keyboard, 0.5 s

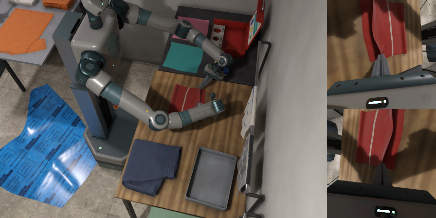R 158 1594 978, -40 87 31, 86 46 -19, 2. L 212 1594 1203, -49 86 -11, -86 -47 20, 2. Base. Camera 2436, -2 84 54, 100 2 0

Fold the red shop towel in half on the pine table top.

R> d13 f9 s4 j2 x1 L> d12 f9 s2 i1 j2
